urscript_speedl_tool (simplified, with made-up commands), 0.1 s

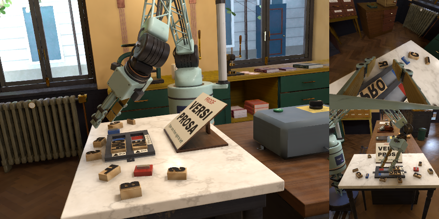R -247 243 979, -61 69 39, 53 0 84, 69. Base. Camera 356, -2 23 97, 100 8 0

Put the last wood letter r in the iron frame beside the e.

speedl(in_tool([0.025, 0.014, 0.055, 0.47, 0.08, -0.50]), a=5)
rq_move(156)
set_base([0.000, 0.000, 0.00])
